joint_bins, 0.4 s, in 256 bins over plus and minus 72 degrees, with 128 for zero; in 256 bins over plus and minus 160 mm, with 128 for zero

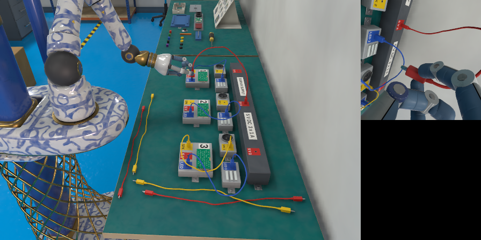R joints -94 44 -40 139 60 -47 17, 460 246 212, 95 -1 -30, 29 -14 95, 18, tips 0 28 101, 10 -1 144, -12 1 145. Torso joints 588. Base. Camera 484 -824 780, -5 79 -61, 100 5 -2

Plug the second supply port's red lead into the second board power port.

138 161 144 115 129 120 151 5 128 128 128 128 128 128 128 128 128 128 128 128 128
